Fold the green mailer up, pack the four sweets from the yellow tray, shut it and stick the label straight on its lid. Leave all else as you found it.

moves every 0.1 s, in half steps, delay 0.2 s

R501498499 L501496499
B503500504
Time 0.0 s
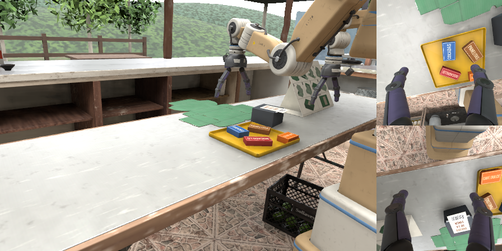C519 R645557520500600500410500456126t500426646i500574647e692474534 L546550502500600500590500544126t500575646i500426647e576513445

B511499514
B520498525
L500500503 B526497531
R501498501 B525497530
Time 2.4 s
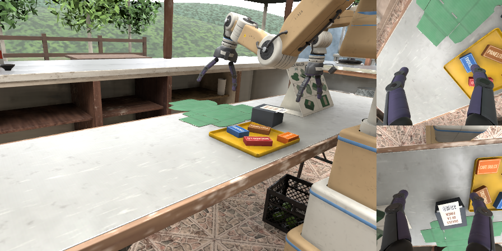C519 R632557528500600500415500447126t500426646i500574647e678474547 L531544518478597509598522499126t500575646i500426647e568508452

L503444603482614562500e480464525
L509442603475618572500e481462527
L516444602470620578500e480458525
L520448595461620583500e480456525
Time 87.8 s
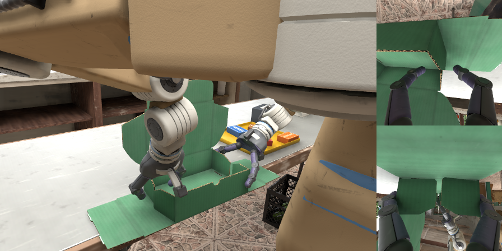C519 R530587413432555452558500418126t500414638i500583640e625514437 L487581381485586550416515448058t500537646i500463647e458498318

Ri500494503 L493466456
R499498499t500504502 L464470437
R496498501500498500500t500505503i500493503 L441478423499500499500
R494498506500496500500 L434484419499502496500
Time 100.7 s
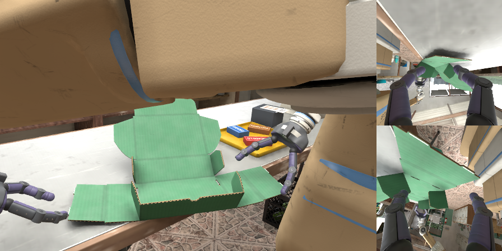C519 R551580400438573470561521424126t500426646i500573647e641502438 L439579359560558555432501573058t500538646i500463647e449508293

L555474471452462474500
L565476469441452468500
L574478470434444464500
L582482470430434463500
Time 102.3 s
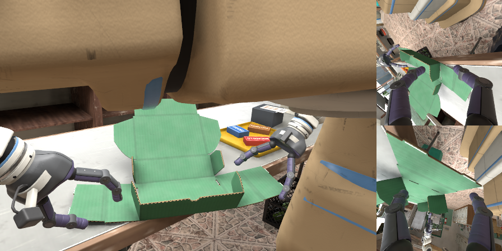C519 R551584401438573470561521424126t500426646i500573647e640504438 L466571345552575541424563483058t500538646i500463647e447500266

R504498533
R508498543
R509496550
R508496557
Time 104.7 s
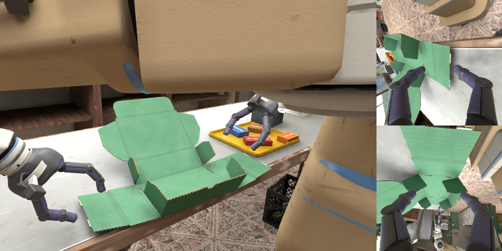C519 R539566425450581469556503417091t500444646i500551647e630490440 L453581363553576537436565459058t500538646i500463647e448503294

R388500420513500482500t500508500i500495500e341480443 L503498497499498501500
R395506424511500489500t500508500i500496500e359494431
R406524433t500508500e387520431 L504496499
R418544443t500497500e409538438
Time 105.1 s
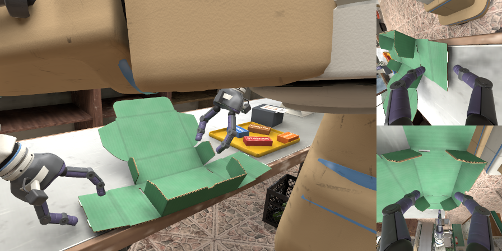C519 R515566410464590475555499417071t500453646i500541647e597484433 L452583364553576537436564459058t500538646i500463647e449504297

R433560451t500502500i500491499
R444566460t500504500i500499500
R455564468t500506499i500495499
R469558477i500503500
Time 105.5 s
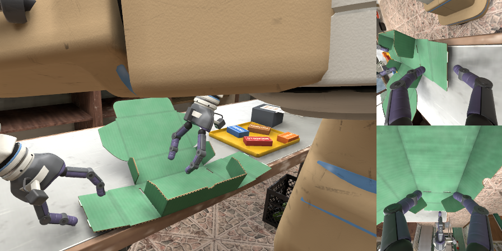C519 R498576398465591476555500417062t500456646i500535646e577490419 L452583364552577537436564458058t500538646i500463647e449504297

R487534490t500501500
R499512499
hold
R503498500500500500500
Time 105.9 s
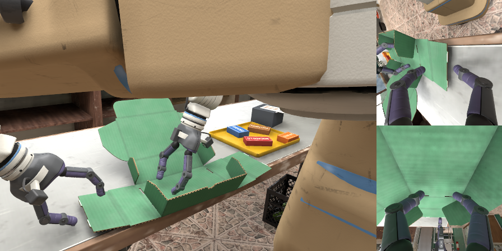C519 R492586394465591477555500417059t500461646i500536646e569499410 L452583364552577537436564458058t500538646i500463647e449504297

hold
hold
R506496500
hold
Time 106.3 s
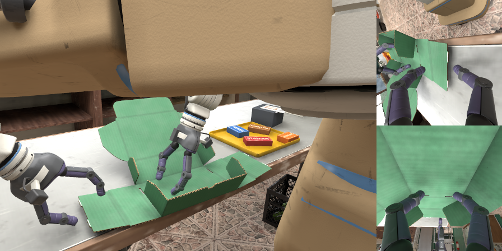C519 R492586394465591477555500417060t500461646i500537646e568499410 L452583364552577537436564458058t500538646i500463647e449504297

hold
L507496499
hold
hold
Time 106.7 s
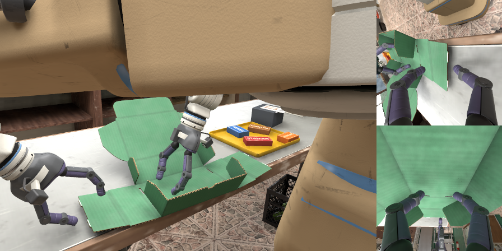C519 R492586394465591477555500416060t500461646i500537646e569499410 L452583364552577537436564458058t500538646i500463647e449504297

hold
R507512499494500508500 L503500503501500501500t500488500i500512500
R511524497490500515500 L501502507503498503500
R510528499493500513500 L503506509t500488500i500512500
R507524499 L503508509t500496499i500506498
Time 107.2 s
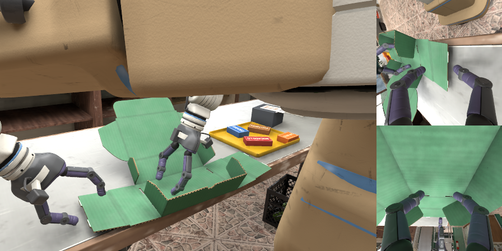C519 R492587394463590476555500417060t500461646i500537646e570500411 L452583364552577538436564459054t500535646i500465647e449504297

R504518499 L501508507t500497500i500503500
R504520499500500500500i500501501 L501506504t500495499i500508498
Rt500501500 L503504503t500501500i500499500
Ri500501502 L506504503t500495499i500508498
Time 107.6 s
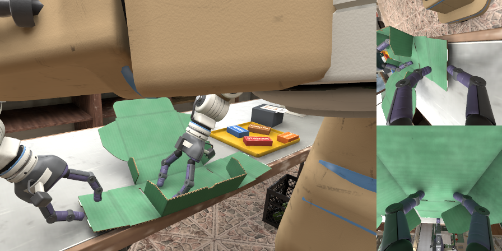C519 R492591394458586473555500417060t500461646i500537646e573505414 L452585366551577539435564459032t500525646i500476646e450506299

L508504506t500502501i500497501
L511504506t500501501i500498501
Ri500500503 L515502510t500502501
R506520497t500500501 L520498511
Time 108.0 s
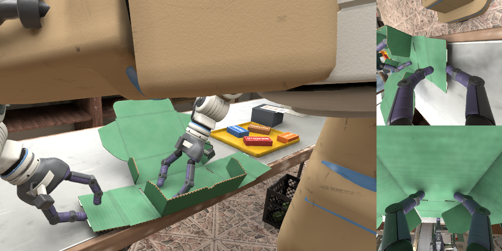C519 R492591394457586472555500417060t500462646i500538645e573505414 L453586367551577539435564459024t500522645i500481645e451507300

L522488514
L527476516t500494499
L532452522500502500500t500490498
L538432524499502504500t500486498
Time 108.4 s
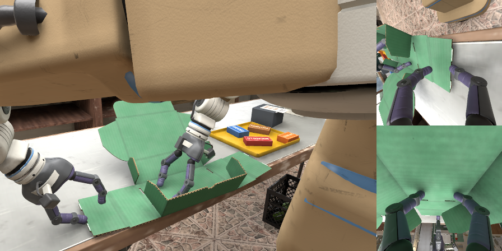C519 R492591394458586472555500417060t500462646i500538646e573505414 L454586368550578538435563458037t500531647i500478646e450507300

L534448520t500482497
Lt500483497
Rt500500501i500501503 Lt500489498
Lt500495499
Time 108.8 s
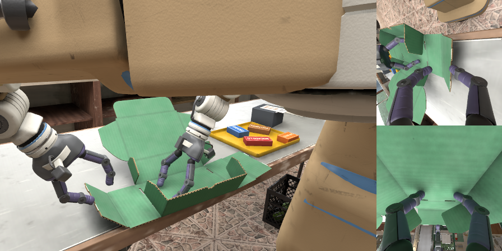C519 R492591394458586472555500417060t500462646i500538646e573505414 L458577370547580537433560457035t500529647i500478646e449502298

Lt500499500
Lt500503501
Lt500504501
Rt500499500 Lt500505501
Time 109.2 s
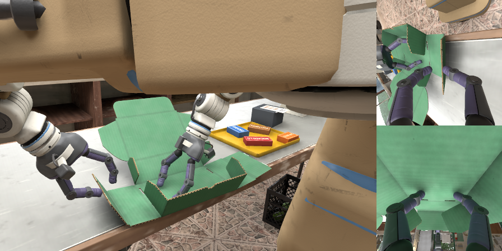C519 R492591394458586471556500417060t500462646i500538647e573505414 L459576371548579537433561457021t500515644i500478646e449502298

Lt500504501
L503496500t500503501
Lt500502501
Ri500502502 Lt500502501
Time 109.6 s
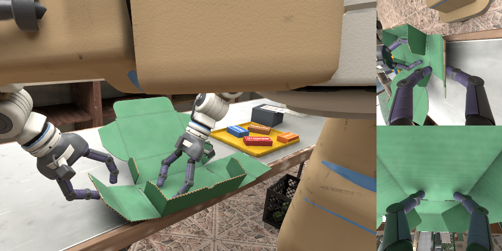C519 R492591394458586471556499417060t500461646i500538647e573505414 L460576371549579537433561458027t500521645i500478646e449502298

L503496500
L517474509496500504500
L537444523493500510500
L555430536491500514500
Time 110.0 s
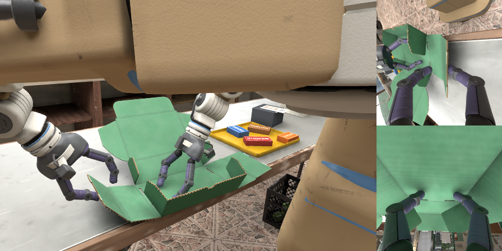C519 R492591394458586471556499417060t500461646i500538647e573505414 L460576371549579537433561458030t500524647i500478646e449502298

L565436543490500515500t500498499
L570452546489500517500
Ri500503501 L573466549489500517500t500497499
L572478547491500514500e530472571
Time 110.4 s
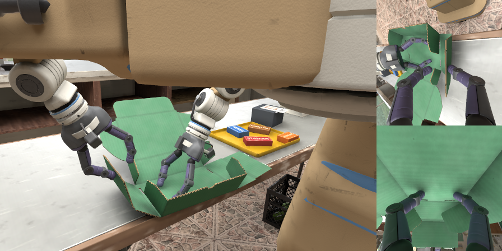C519 R492591394458586471556499417060t500461646i500538647e573505414 L469565378541585533428552454031t500526647i500478646e450496302

L570488546493500513500
L551494532494498508500t500498499
hold
L479498484503500497500t500498499
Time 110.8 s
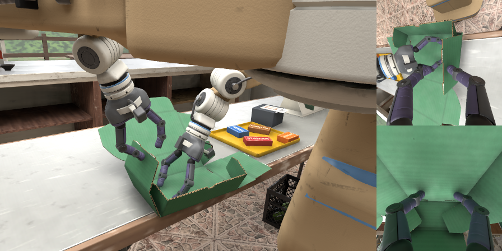C519 R492591394458586471556500417060t500462646i500538646e573505413 L483560387532591527423541451030t500524646i500478646e456490316

Ri500502502 L442500458506502492500t500498500
L421512443
L420526441501500496500
Rt500498501 L427528448t500501500
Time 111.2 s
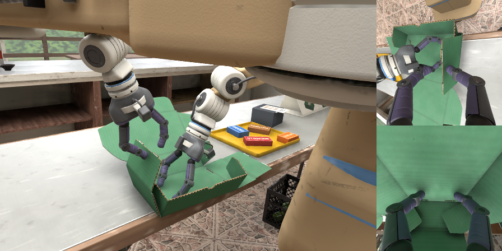C519 R492591394457586472555500417060t500462646i500538646e573505413 L481560386532591527424542450028t500522645i500478646e455491313

L435518460499500501500
L447500468497500506500
Ri500502503 L456482478494500511500t500501500
L484456518496496527500
